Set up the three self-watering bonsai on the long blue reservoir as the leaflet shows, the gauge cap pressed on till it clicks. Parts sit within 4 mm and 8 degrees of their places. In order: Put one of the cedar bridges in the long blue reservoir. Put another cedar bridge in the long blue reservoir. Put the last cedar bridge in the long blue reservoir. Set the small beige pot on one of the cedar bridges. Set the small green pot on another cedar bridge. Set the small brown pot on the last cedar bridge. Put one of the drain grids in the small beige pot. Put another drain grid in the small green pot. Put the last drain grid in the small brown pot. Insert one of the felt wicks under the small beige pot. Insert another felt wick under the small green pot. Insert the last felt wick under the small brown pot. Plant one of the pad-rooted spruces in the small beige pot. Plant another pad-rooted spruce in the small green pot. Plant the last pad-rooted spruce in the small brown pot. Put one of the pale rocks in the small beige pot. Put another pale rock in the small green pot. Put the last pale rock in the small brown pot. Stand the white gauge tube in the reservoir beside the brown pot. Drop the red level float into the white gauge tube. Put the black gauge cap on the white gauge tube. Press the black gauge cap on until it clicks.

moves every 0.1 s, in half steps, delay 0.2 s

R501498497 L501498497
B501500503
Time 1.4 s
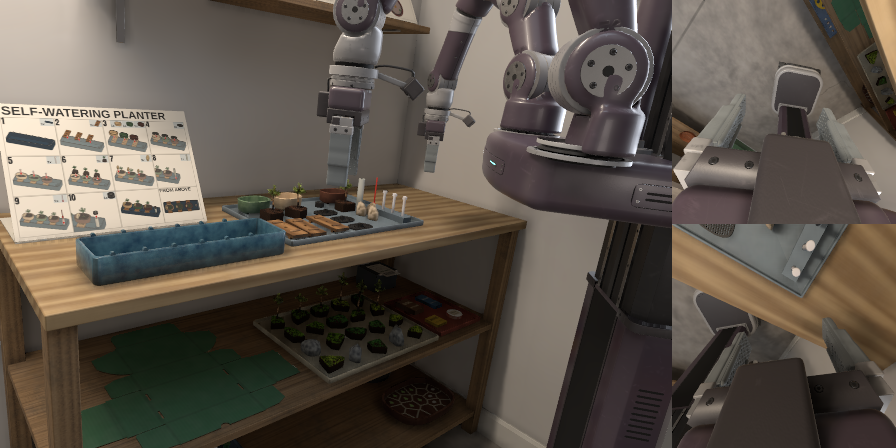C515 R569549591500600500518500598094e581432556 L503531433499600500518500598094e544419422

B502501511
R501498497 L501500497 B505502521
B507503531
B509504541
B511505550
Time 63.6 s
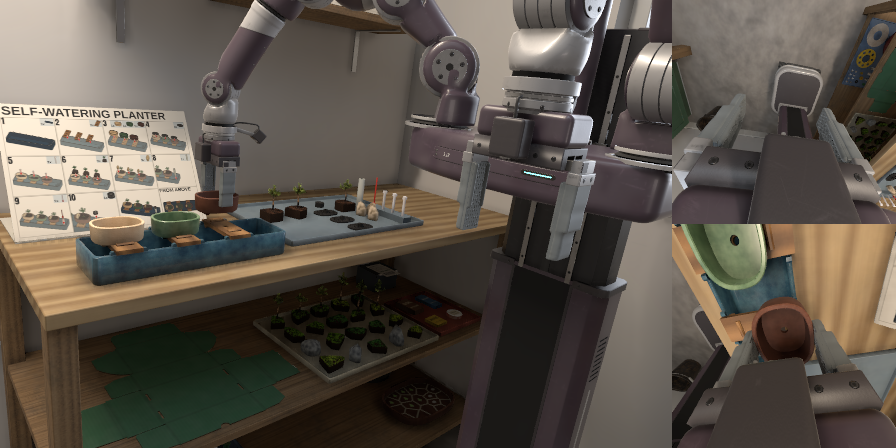C515 R442565506499600501435499576070e484453499 L547531367499600500435499576094e581419393

hold
hold
hold
hold
hold
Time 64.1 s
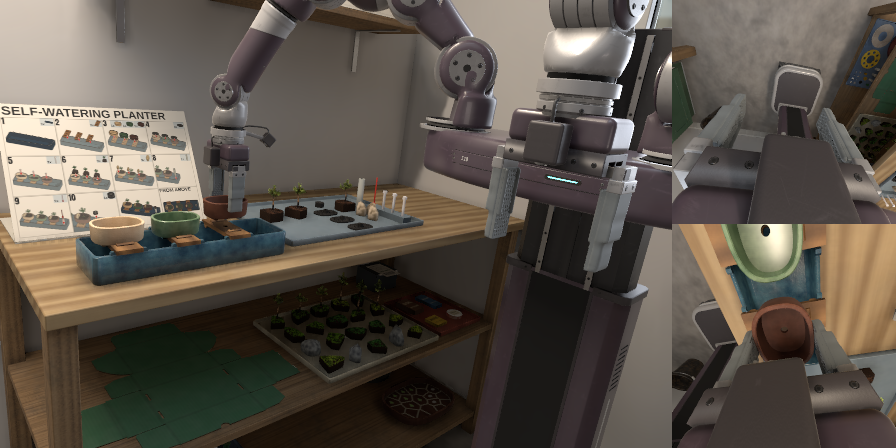C515 R446566502500600500435500576070e489453494 L551531363499600500435500576094e585419388

hold
hold
hold
hold
R504508501
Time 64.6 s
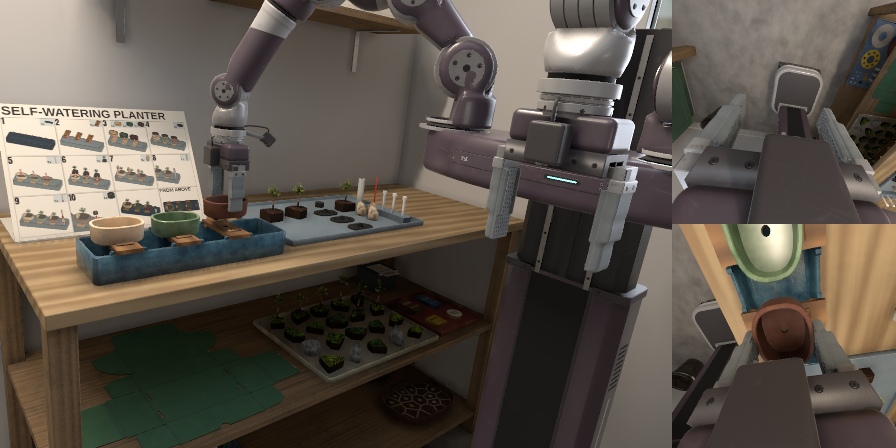C515 R446565502500600500435499576070e489453494 L551531363499600500435500576094e586419388

R507518501499502501500
R507522501
R504520501
R503516500
R503510500
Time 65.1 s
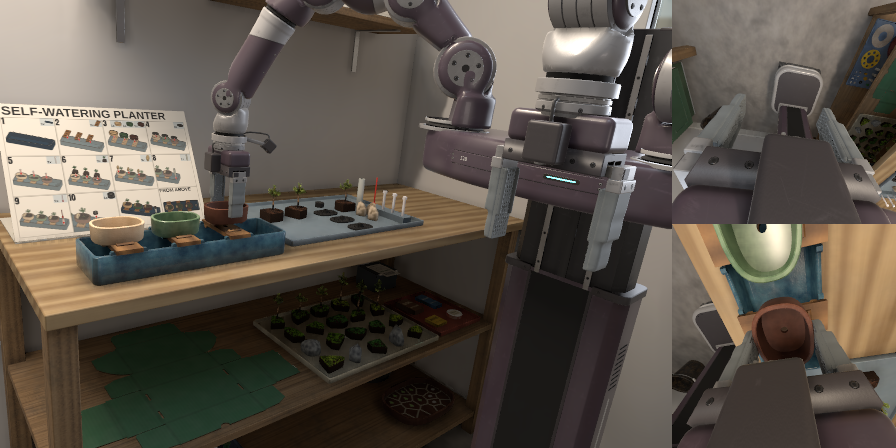C515 R447569502499600500436500577070e488456495 L551531363499600500435500576094e586419388

hold
hold
hold
R503500500500500500510
R503500500500500500508
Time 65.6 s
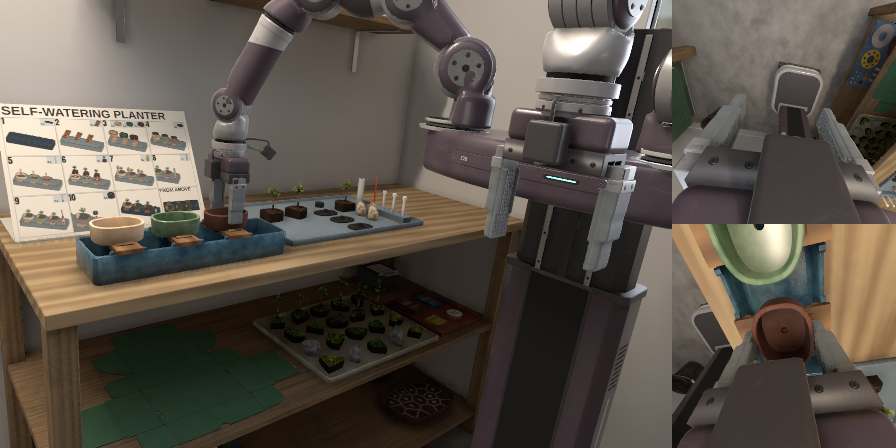C515 R446572502499600500436500577070e487458495 L551531363499600500435500576094e586419388

hold
hold
R503494500
R504474499
R504452501
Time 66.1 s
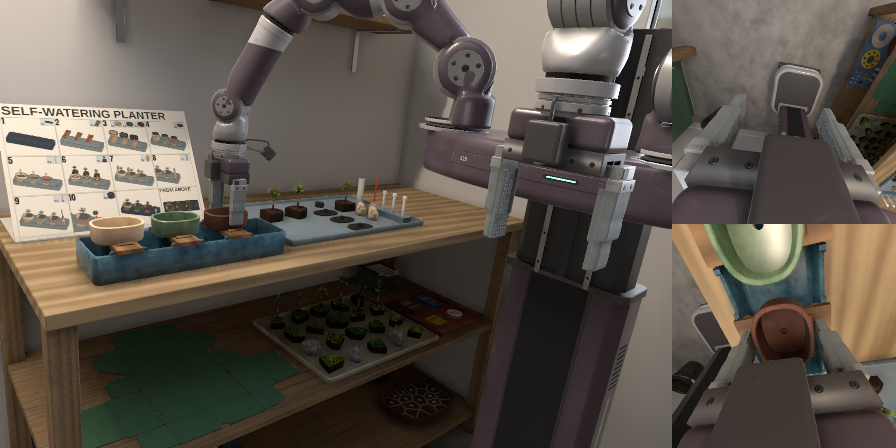C515 R446572502499600499436500577078e487458495 L551531363499600500435500576094e585419388

R511438511
R522438526499502501495
R539466548497504506500
R555500570496506507495
R563518584494506508500
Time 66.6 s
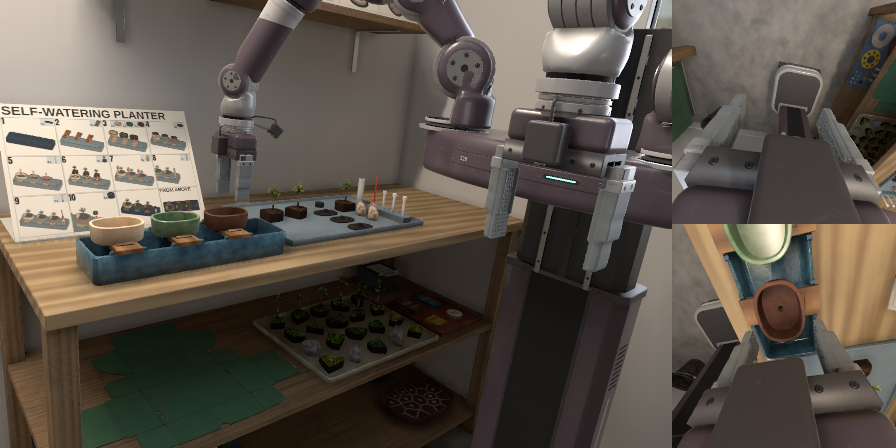C515 R450559506497600499437499577073e492448496 L551531363499600500435500576094e586419388

R566522590496508510495
R569522590496508510500
R569522590496506510495
R570522591496508510500
R570522591494508508495
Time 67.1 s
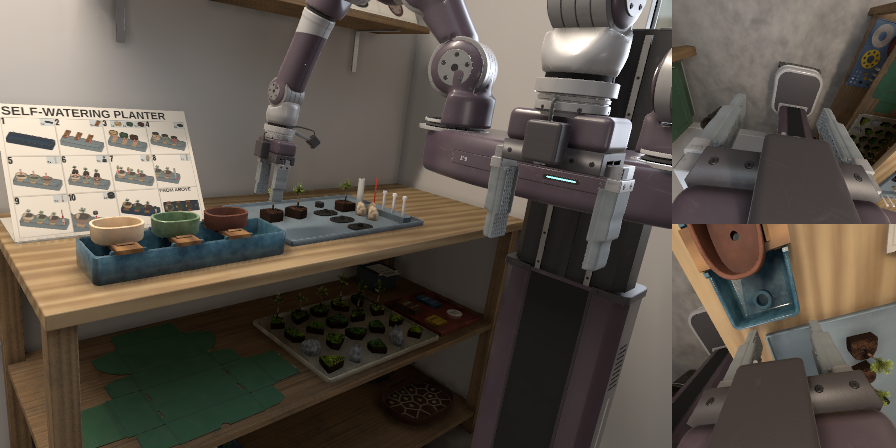C515 R467565530488599494442498581057e502447513 L551531363499600500435500576094e585419388

R569522590494508508500
R569524590496508510495
R567524591496506510500
R567522591494506508495
R567522591494508508500
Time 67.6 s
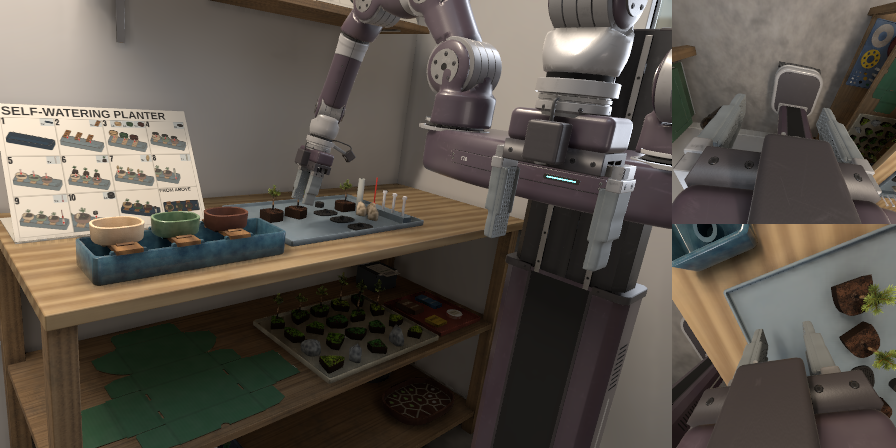C515 R486572555478597489448498585047e517454531 L551531363499600500435500576094e585419388

R567522591494508508495
R567522591494508508500
R563522587496508507495
R552518570497506506500
R536512548499504504495
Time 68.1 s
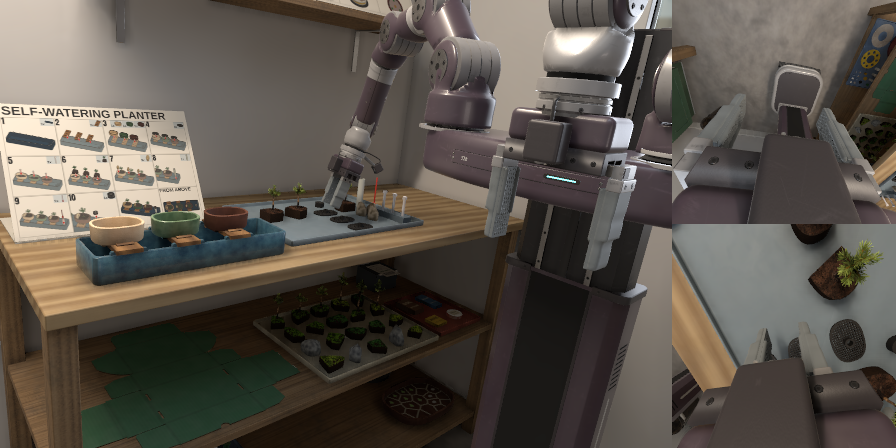C515 R505578580469594484454500589032e533467547 L551531363499600500435500576094e585419388

R520506526
R506500506500500500495
hold
R500498497
hold
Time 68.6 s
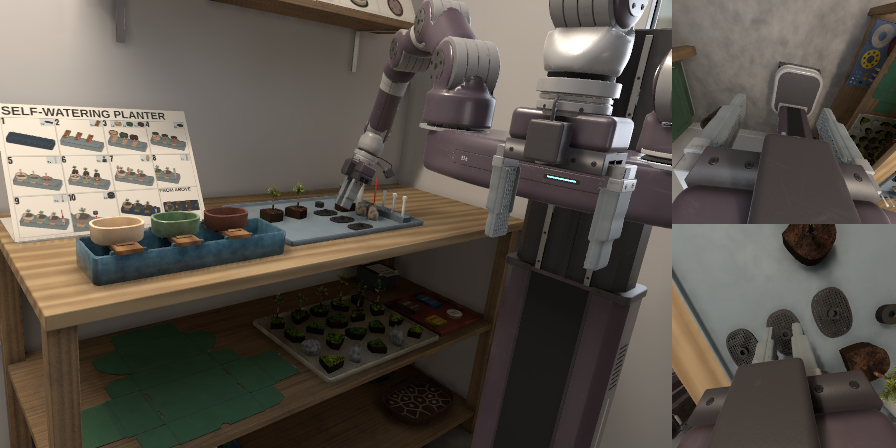C515 R511581589466593483456500590023e540475553 L552531363499600500435500576094e585419388

hold
hold
R499498499
hold
R500498497
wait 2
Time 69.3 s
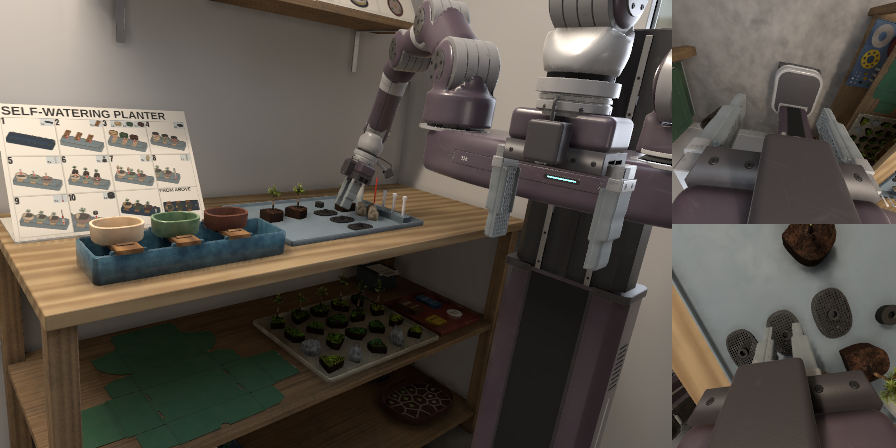C515 R511581589466593483456500590023e540475553 L551531363499600500435500576094e585419388

R500510497501502501500
R500522497
R500524497500502500500
R500522500
R501518499
R501512499
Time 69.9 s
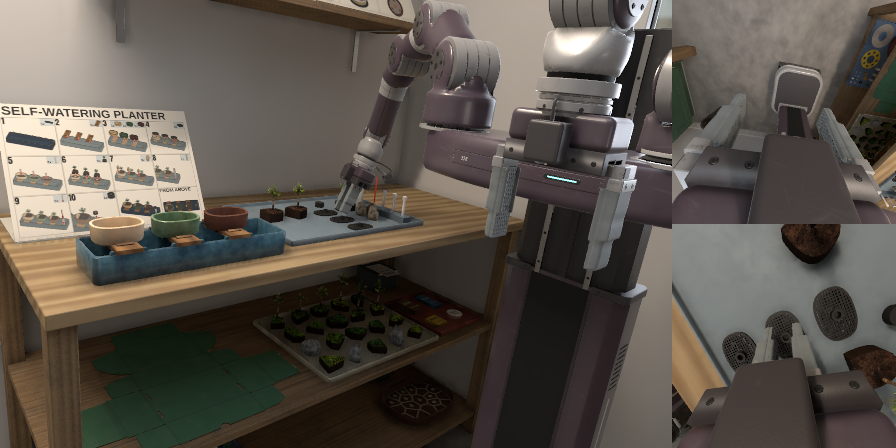C515 R511586589466593484457500590023e540480554 L551531363499600500435500576094e585419388

R500506497
hold
hold
R501498499500500500495
hold
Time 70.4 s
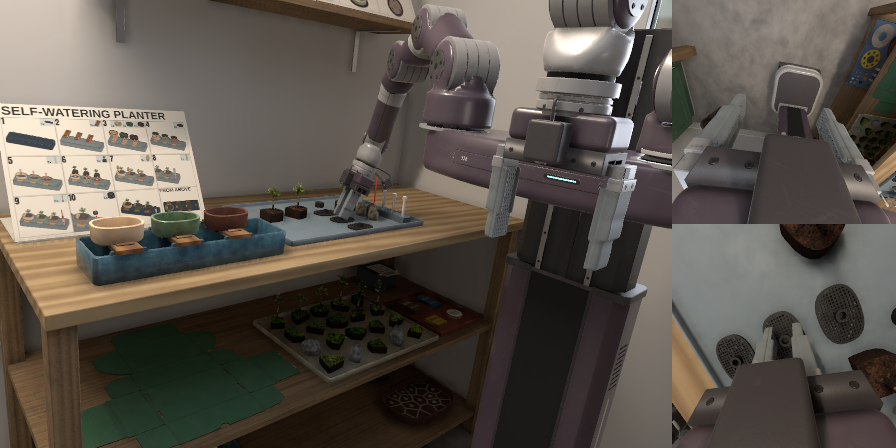C515 R511588589466593484457500590023e540482554 L552531363499600500435500576094e585419388

R501498499500500500495
hold
R501498499500500500495
hold
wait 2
R500474497
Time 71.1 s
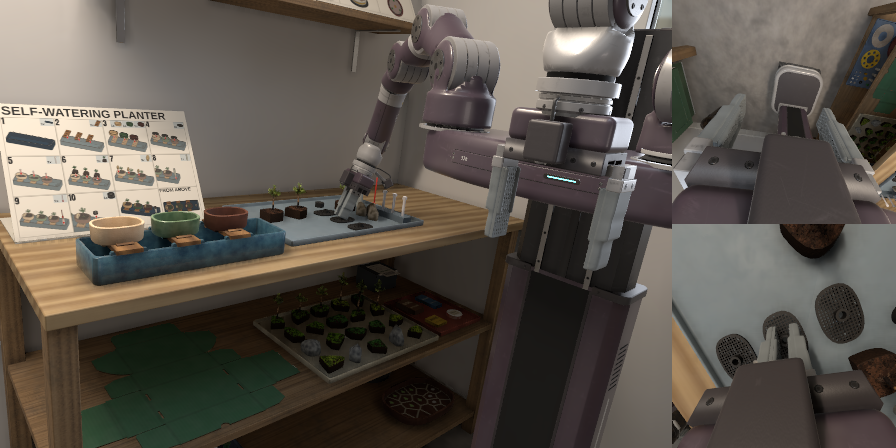C515 R511588589466593484457500590015e540482554 L551531363499600500435500576094e585419388

R499446496
R494424491
R487416482500500500500
R469422460
R447438437
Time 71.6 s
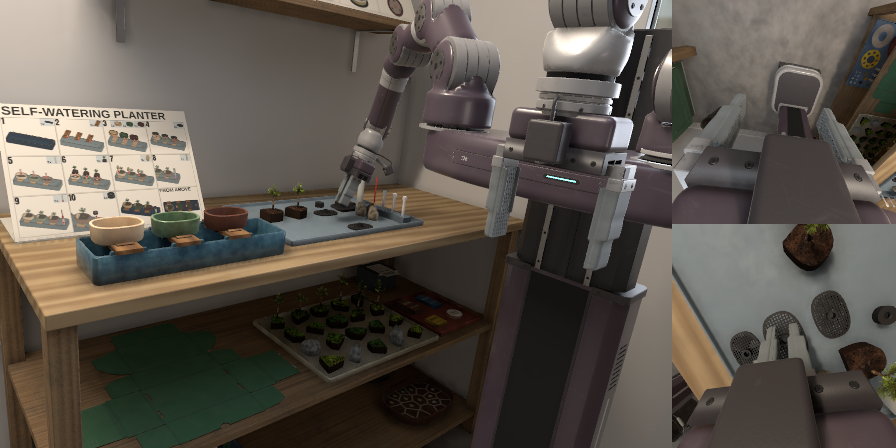C515 R510576588466593485458499591015e540473552 L552531363499600500435500576094e585419388

R431462419
R424480409
R422488406
R420492405
R420492405
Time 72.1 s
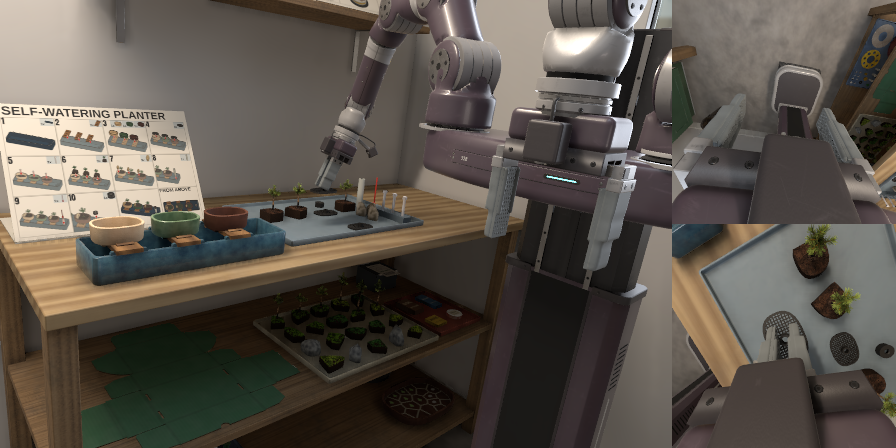C515 R493565569466593485458499591015e531456541 L551531363499600500435500576094e585419388

R422490406
R422490406
R422492406
R423492405
R422490406
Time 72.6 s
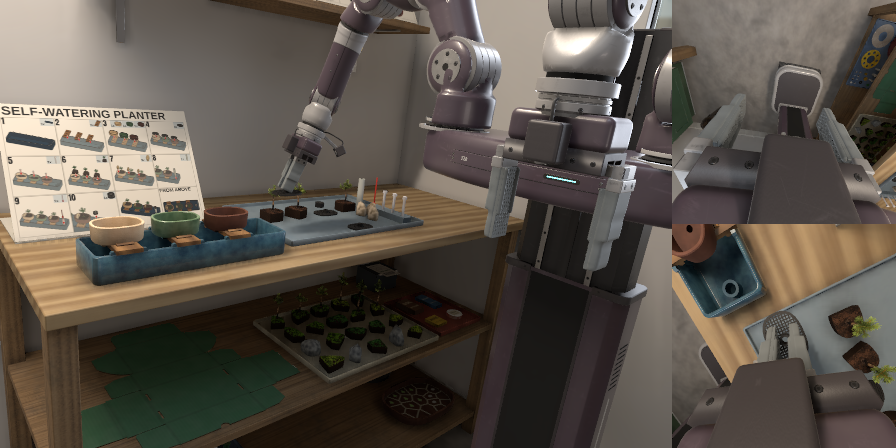C515 R469563541466593485458499591015e515450523 L551531363499600500435500576094e585419388

R422490406
R420490407e448496447 Le501500501
R420490407
R420490405
R420490405
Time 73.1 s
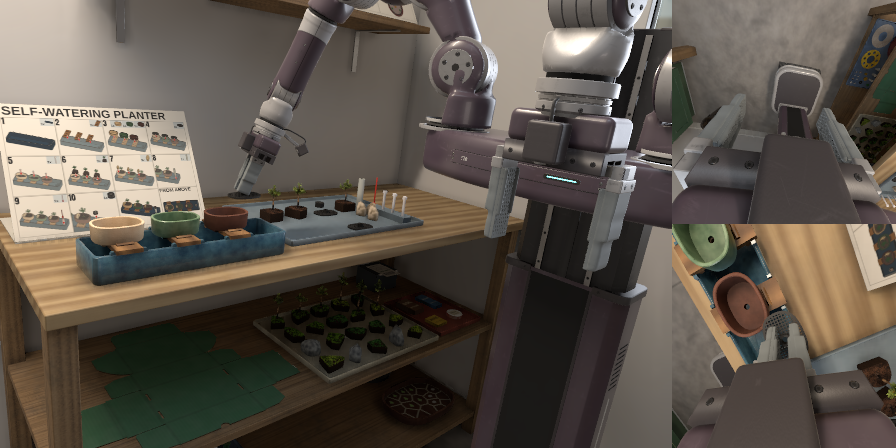C515 R446561516466593485458500591015e501449508 L551531363499600500435500576094e586419388

R420490405
R420488407
R420488407
R419490406
R422490406
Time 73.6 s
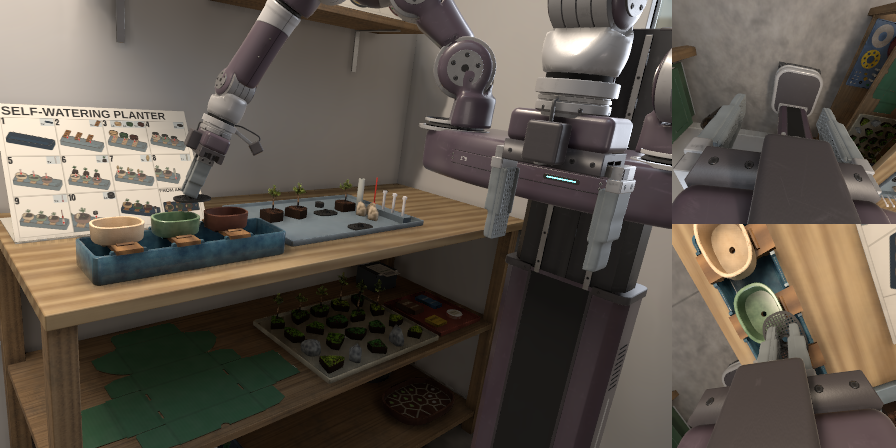C515 R426559493466593484458500591015e491451495 L551531363499600500435500576094e586419388

R424490409
R430496417
R450512440
R472526463
R487520482
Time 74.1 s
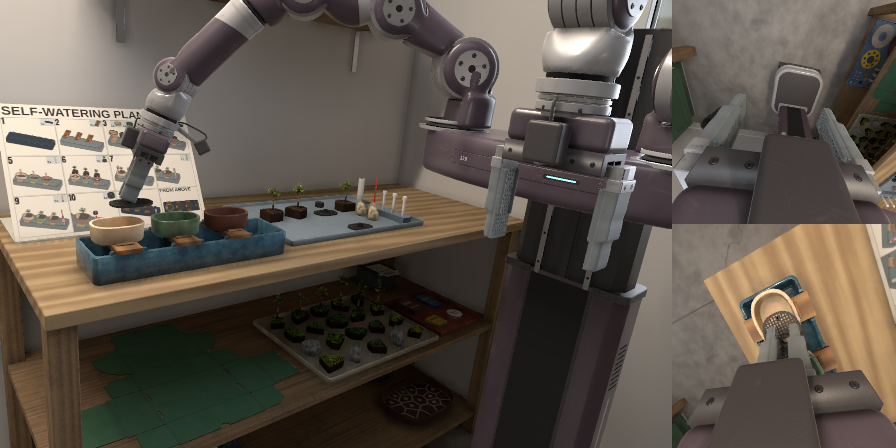C515 R406558469467593485458500591015e481460481 L551531363499600500435500576094e586419388

hold
hold
hold
hold
hold
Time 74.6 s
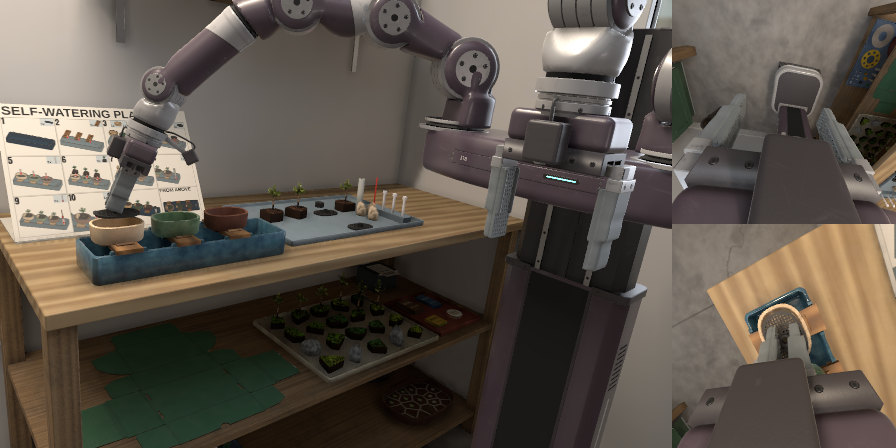C515 R403562466466593484458500591015e479467478 L551531363499600500435500576094e586419388

hold
R506496500
hold
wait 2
R501506499
R500516497499500499500
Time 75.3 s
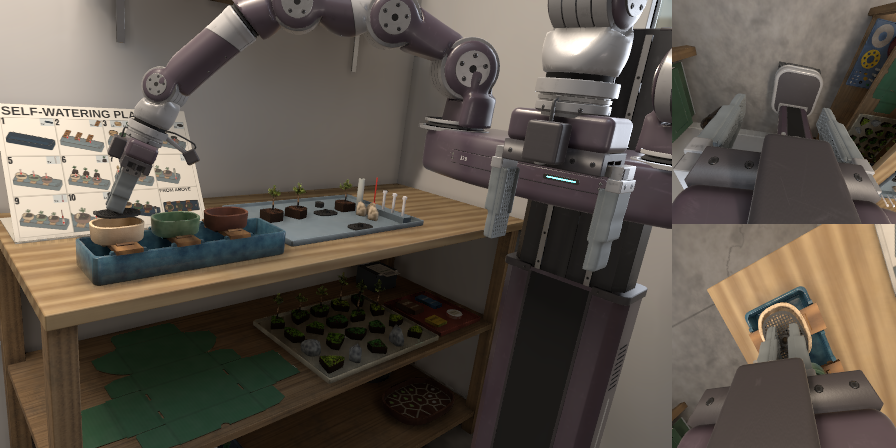C515 R403562466466593484457500591015e479467478 L551531363499600500435500576094e586419388

R501522499
R503526500
R503530500
R503528500
R503520500
